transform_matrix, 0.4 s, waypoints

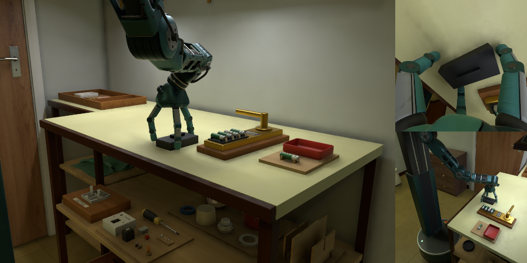R 434 296 23, -4 -1 -100, 63 -78 -2, 120, tips 0 -55 155, 70 41 154, -59 34 158. Base. Camera -121 -524 288, 60 76 -24, 78 -62 0
matrix: 0.779 0.625 -0.044 0.434 0.626 -0.780 -0.006 0.296 -0.038 -0.023 -0.999 0.023; gripper: 0.120; thumb: 0.000 -0.055 0.155; index: 0.070 0.041 0.154; middle: -0.059 0.034 0.158
base: 0.000 0.000 0.000

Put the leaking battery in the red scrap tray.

matrix: 0.825 0.564 -0.043 0.447 0.564 -0.825 0.003 0.277 -0.034 -0.027 -0.999 0.072; gripper: 0.117; thumb: 0.000 -0.048 0.153; index: 0.070 0.040 0.154; middle: -0.061 0.036 0.154
